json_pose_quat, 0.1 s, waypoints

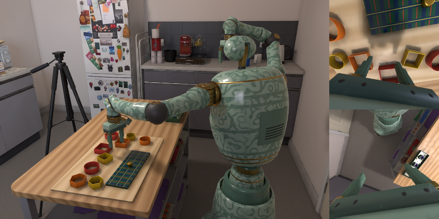R 387 -140 395, 0 0 -100, 0 100 0, 110. L 277 647 68, 1 0 -100, -41 91 0, 63. Base. Camera -877 953 695, 83 -42 -36, -46 -89 -2
{"right": {"position": [0.387, -0.140, 0.395], "rotation": [0.002, 0.000, -1.000, -0.001], "gripper": 0.110}, "left": {"position": [0.277, 0.647, 0.068], "rotation": [0.004, -0.209, 0.978, -0.002], "gripper": 0.063}, "base": [0.000, 0.000, 0.000]}

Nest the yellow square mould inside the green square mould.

{"right": {"position": [0.387, -0.140, 0.394], "rotation": [0.001, 0.000, -1.000, 0.000]}, "left": {"position": [0.250, 0.689, 0.064], "rotation": [0.002, -0.213, 0.977, -0.002]}}
